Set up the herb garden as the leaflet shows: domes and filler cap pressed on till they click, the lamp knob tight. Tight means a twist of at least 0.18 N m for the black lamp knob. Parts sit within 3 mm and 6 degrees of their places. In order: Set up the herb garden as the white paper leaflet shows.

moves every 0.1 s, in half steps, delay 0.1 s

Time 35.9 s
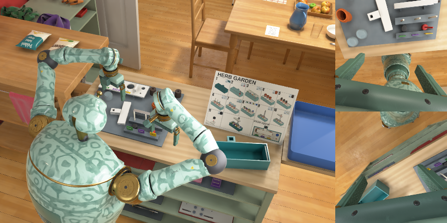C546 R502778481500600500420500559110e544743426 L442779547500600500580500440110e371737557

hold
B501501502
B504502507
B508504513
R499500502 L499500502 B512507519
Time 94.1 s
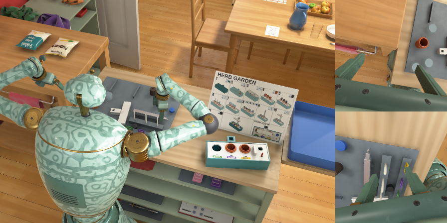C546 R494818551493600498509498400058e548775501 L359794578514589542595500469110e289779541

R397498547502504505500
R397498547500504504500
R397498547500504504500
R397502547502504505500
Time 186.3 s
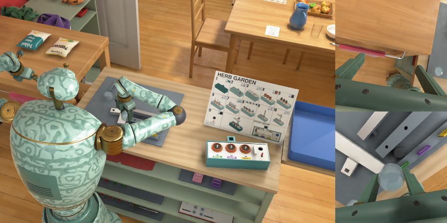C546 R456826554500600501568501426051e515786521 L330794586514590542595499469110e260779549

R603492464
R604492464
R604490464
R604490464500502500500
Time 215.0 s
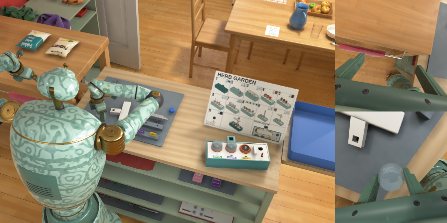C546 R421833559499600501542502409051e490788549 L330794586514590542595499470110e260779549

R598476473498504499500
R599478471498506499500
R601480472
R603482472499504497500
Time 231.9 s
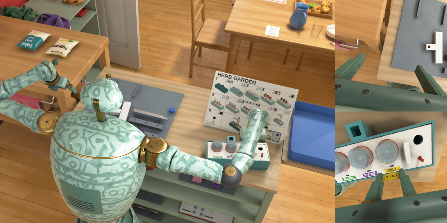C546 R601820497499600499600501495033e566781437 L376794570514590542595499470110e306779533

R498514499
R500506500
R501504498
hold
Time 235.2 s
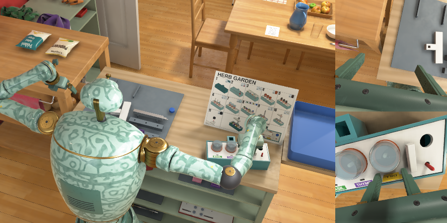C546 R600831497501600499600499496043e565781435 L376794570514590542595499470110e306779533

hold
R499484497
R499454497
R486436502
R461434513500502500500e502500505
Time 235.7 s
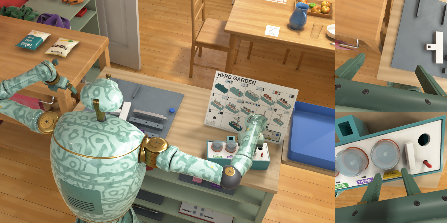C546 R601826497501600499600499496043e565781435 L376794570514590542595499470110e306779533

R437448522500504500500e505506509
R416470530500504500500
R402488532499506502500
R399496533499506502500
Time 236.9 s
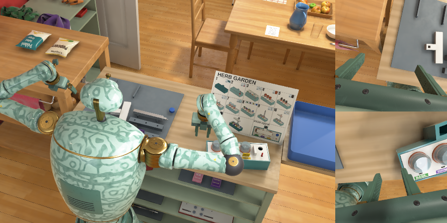C546 R545816517501600500599499485043e571782453 L376794570514590542595499470110e306779533

R401518534501504503500
R401518534501504503500e495508606
R401516534501506503500
R400516536502506501500
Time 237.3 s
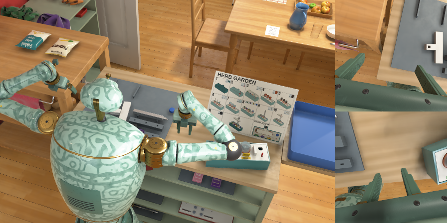C546 R524820524501600500598499481043e572785474 L376794570514590542595499470110e306779533

R401518534500506500500
R399518533499506502500
R398518535501506503500
R399518533501506503500
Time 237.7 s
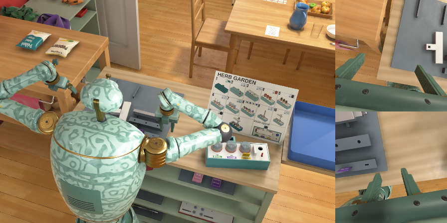C546 R503824532501600500597499476043e564788501 L376794570514590542595499470110e306779533

R401520534502506501500
R404526533502506501500
R419530527
R442534520501502503500
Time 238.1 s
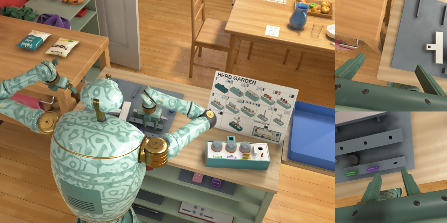C546 R482828539501600500596499472043e549792522 L376794570514590542595499470110e306779533

R465528510501502503500
R483516503
R495506502
hold
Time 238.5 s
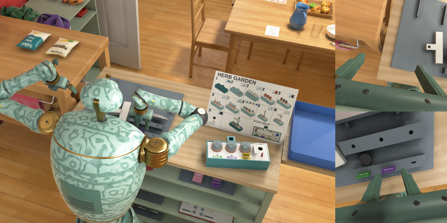C546 R473834542500600500596500471043e542796528 L376794570514590542595499470110e306779533

hold
hold
R495504502501500498504
R492510503503500499500
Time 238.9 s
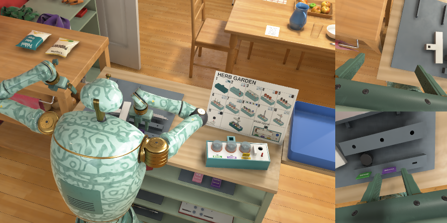C546 R473834542500600500596500471043e542796528 L376794570514590542595499470110e306779533

R495520502e494520499
R497528501
R500528500
R500522500
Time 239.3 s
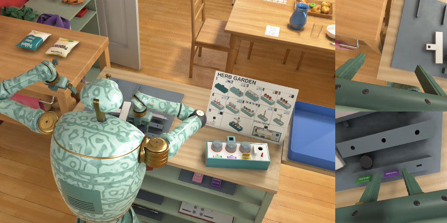C546 R472839543500600501596500471047e541799528 L376794570514590542595499470110e306779533

R499514497
hold
R500500500
hold
R500500500
hold
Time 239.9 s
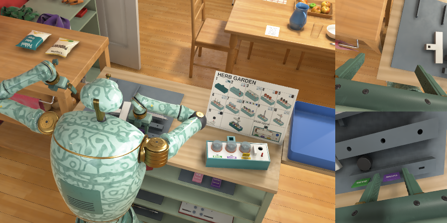C546 R472842543500600501596500471047e541801527 L376794570514590542595499470110e306779533

hold
hold
R501498498500500500480
hold
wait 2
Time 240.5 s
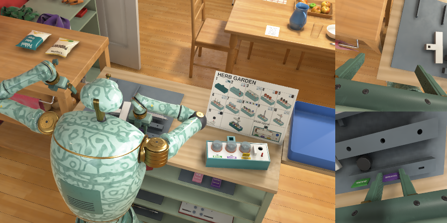C546 R472842543500600501596500471033e541801527 L376794570514590542595499470110e306779533

R500484500500500500493
R500452500
R518434490500498500500
R550436477500496500500
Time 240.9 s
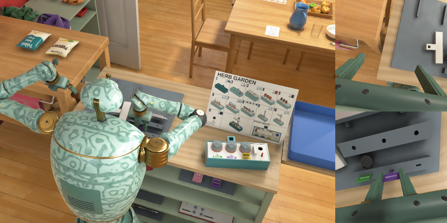C546 R473835543500600502596500471033e541798528 L376794570514590542595499470110e306779533

R579448468500494500500
R592464463498494499500
R598472459498494499500
R599476457498494499500
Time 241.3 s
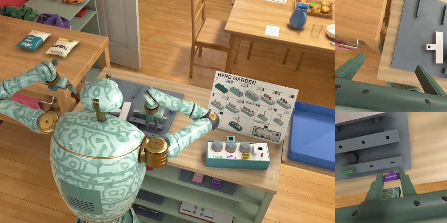C546 R489825536500600502597501475033e553790517 L376794570514590542595499470110e306779533

R599478457498494499500
R601478458498494499500
R600478460499494497500
R598478459499494497500
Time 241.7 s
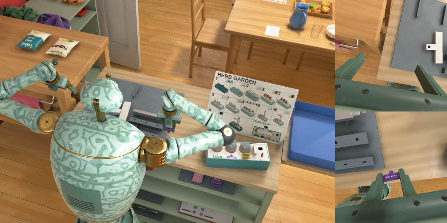C546 R511820527499600501598501479033e568786492 L376794570514590542595499470110e306779533

R598478459498492499500
R600478460500492500500
R600480460500494500500
R598480459498494499500
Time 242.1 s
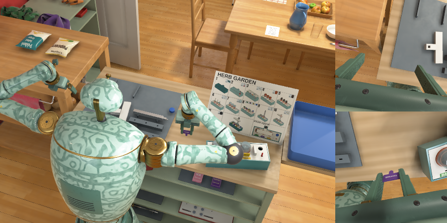C546 R532815519499600502599501485033e572782465 L376794570514590542595499470110e306779533

R598478459499494497500
R600478460499494497500
R600482460498494499500
R600490460500494500500
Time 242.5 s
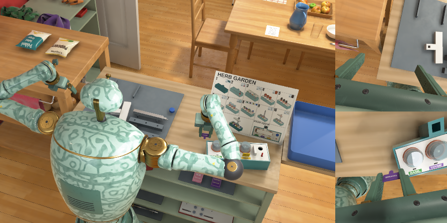C546 R553811510499600501599501489033e569782446 L376794570514590542595499470110e306779533

R602496459501494498500
R602504459499494497500
R594520464499494497500
R578544470499494497500
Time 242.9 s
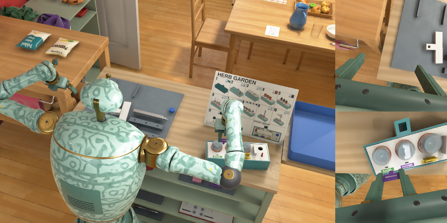C546 R575811502499600501600501494033e565781435 L376794570514590542595499470110e306779533

R552556478e490512478
R525552489
R508538497
R501524498
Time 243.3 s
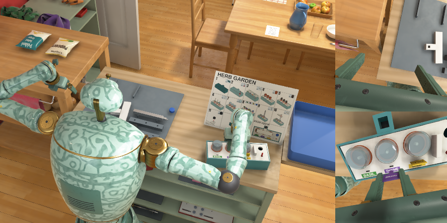C546 R584821498500600500600500496033e563782431 L376794570514590542595499470110e306779533

R498514499
R500508500
hold
hold
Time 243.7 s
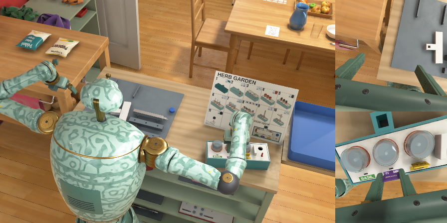C546 R584824498500600500600500496033e563783430 L376794570514590542595499470110e306779533

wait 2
R501506498514498498500
R500510500528498497500
R498508499522500499500
R498508499
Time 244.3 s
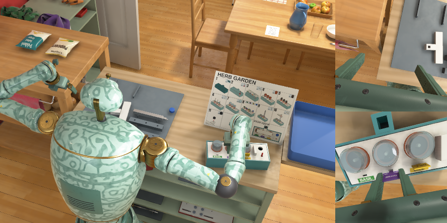C546 R584826498501599510600499497033e560784425 L376794570514590542595499470110e306779533

hold
R500502496
hold
R500502496
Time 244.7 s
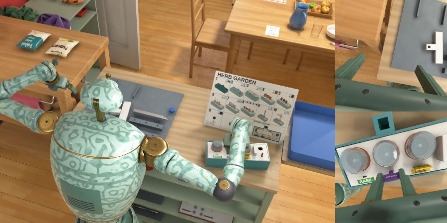C546 R583827498501599514600499497033e559785423 L376794570514590542595499470110e306779533

R499502497494500499500
R500502500487500500500
R498502504481500502500
R500504504481500502500
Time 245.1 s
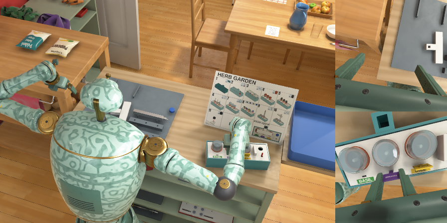C546 R583827498501600509600499497033e560784425 L376794570514590542595499470110e306779533

R499502502487500499500
hold
R500498500500500500500
R500500500
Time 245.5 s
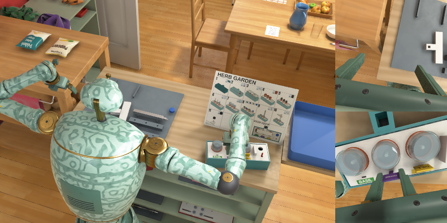C546 R583828498501600500600499497033e562782430 L376794570514590542595499470110e306779533

hold
hold
R501510498
R501522498
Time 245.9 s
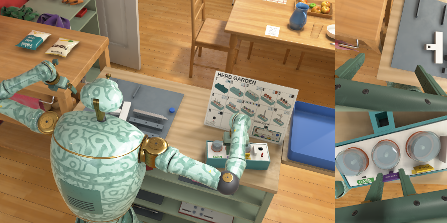C546 R583828498501600500600499497033e563782430 L376794570514590542595499470110e306779533

R498516499
R498504499
hold
hold
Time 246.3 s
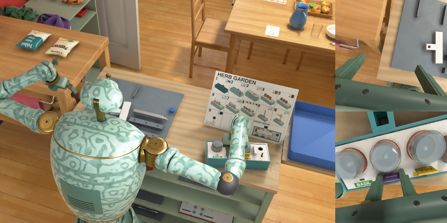C546 R583831498501600500600499497033e562783429 L376794570514590542595499470110e306779533

hold
hold
hold
R502500501
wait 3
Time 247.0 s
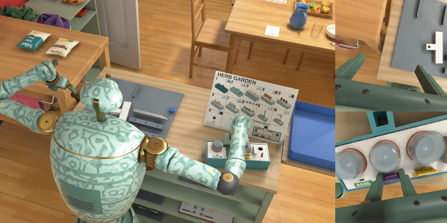C546 R584831498500600500600500497033e562783430 L376794570514590542595499470110e306779533

R500500500500500500514
hold
hold
hold
R499482497
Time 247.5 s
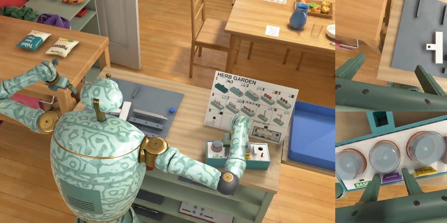C546 R584831498500600500600500497047e562783430 L376794570514590542595499470110e306779533

R499454497
R485436504e506498511
R463434514500502500500
R436448524
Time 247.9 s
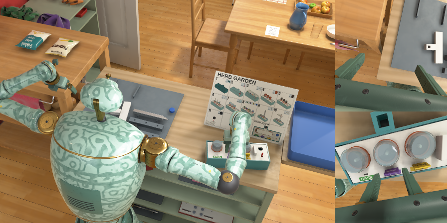C546 R583823498501600500600499496047e563782430 L376794570514590542595499470110e306779533

R416470530497504501500
R405488534497506501500
R402498536499508502500
R399502537500506500500
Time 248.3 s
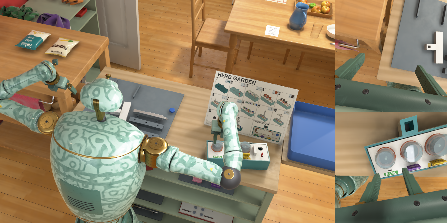C546 R566815505501600500600499493047e566782436 L376794570514590542595499470110e306779533

R399504537500506500500
R399506537499506502500
R402510536499506502500
R403514535501506503500
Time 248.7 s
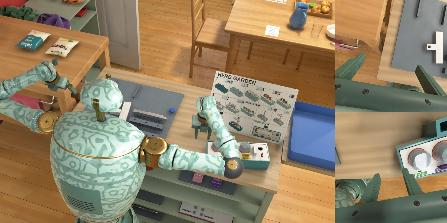C546 R545816513501600500599499489047e570782450 L376794570514590542595499470110e306779533

R402514536501506503500e508500598
R402514536500506500500e502500611
R401514538500506500500e490500623
R402516536501506503500
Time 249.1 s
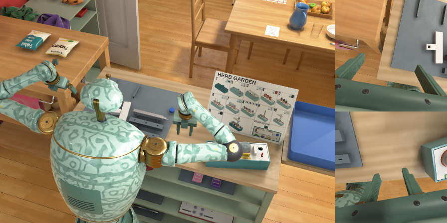C546 R524819522501600500599499484047e572782472 L376794570514590542595499470110e306779533

R400514536501506503500
R402514536500506500500
R401514538500506500500
R401516538501506503500
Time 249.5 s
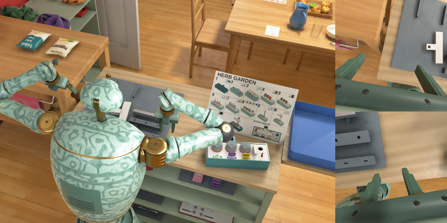C546 R503822530501600500598499480047e565784499 L376794570514590542595499470110e306779533

R402514536501506503500
R400514536502506501500
R400514536502506501500
R402518536501506503500
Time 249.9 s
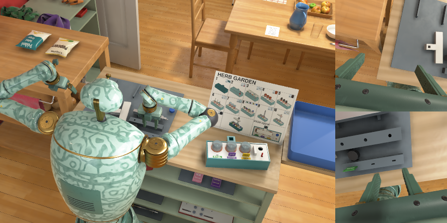C546 R482825538501600500597499475047e550787522 L376794570514590542595499470110e306779533

R405522535501506503500
R419528529500506500500e423526548
R442532522
R466528513502502501500
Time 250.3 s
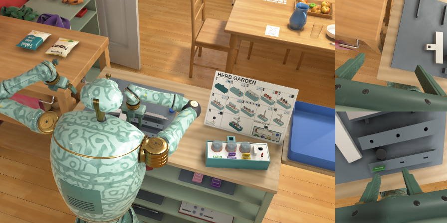C546 R463830545501600499596499471047e532790535 L376794570514590542595499470110e306779533

R484516506
hold
hold
hold
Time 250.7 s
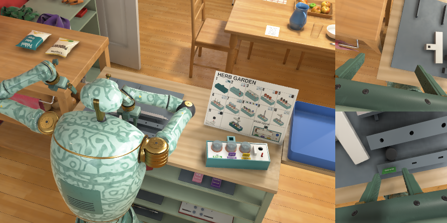C546 R458834547501600500596499470047e527793537 L376794570514590542595499470110e306779533

R496504500502500501500
R492510503504500502500
R495520502
R497528501
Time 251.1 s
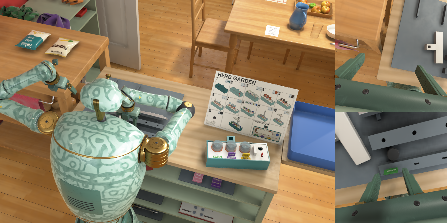C546 R457836548500600501596500470047e527794537 L376794570514590542595499470110e306779533

R500528500
R500524500
R501514498
R501506498
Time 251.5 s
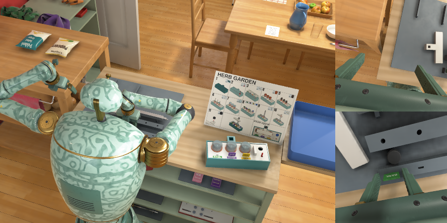C546 R457841548500600501596501471047e527798537 L376794570514590542595499470110e306779533

hold
hold
hold
R500498500500500500480
hold
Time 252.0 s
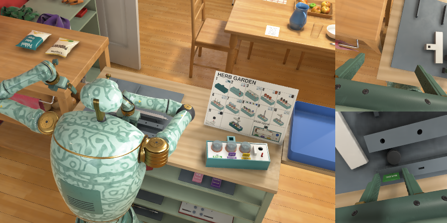C546 R457842548500600501596501471047e527799536 L376794570514590542595499470110e306779533

hold
hold
R499484497
R499454497500500500493
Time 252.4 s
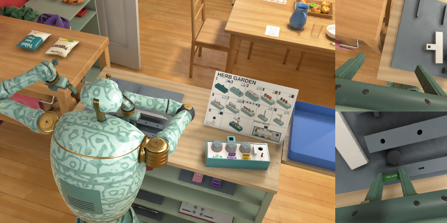C546 R457841548500600501596501471033e527798536 L376794570514590542595499470110e306779533

R519436491500498500500
R553440476500496500500
R581454462500494500500
R594468458498494499500
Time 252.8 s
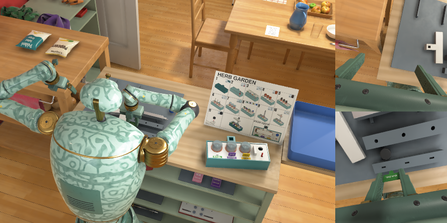C546 R464829545499600502596501472033e532791535 L376794570514590542595499470110e306779533

R597476457498494499500
R595480456498494499500
R598482455499494497500e580490411
R597482457499492497500
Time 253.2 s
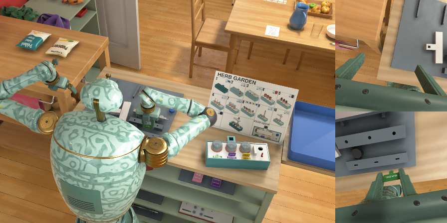C546 R485824535499600502597501477033e551787520 L376794570514590542595499470110e306779533

R597482457498492499500
R598482455498494499500
R598482455498494499500
R597482457498494499500
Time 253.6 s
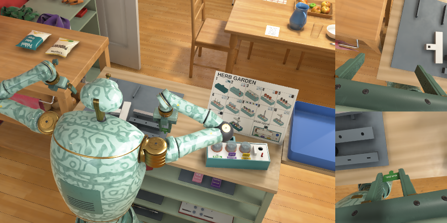C546 R506820526499600501598501482033e566785496 L376794570514590542595499470110e306779533

R597482457498494499500
R597482457499492497500
R597480457499492497500
R597480457498494499500
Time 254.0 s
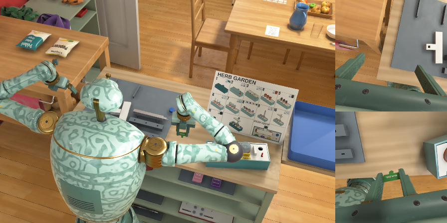C546 R527816517500600501599501487033e572782467 L376794570514590542595499470110e306779533

R597482457500494500500
R597482457500494500500
R597484457499494497500
R599488457499492497500
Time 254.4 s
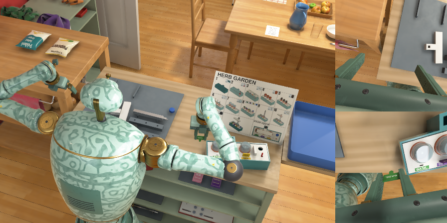C546 R547812507499600501600501491033e568782444 L376794570514590542595499470110e306779533

R591508460e477502445
R577538467499496497500e478504452
R554554479499496497500e483510461
R525552489
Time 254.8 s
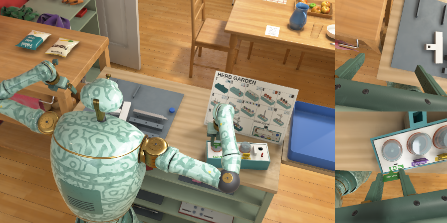C546 R565816500499600500600501496033e563782432 L376794570514590542595499470110e306779533

R506538496
R501524498
R501514498
R501508498
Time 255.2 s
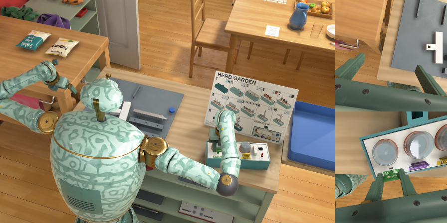C546 R567824499500600500600500496033e562783429 L376794570514590542595499470110e306779533

R500502500
hold
R498500499
hold
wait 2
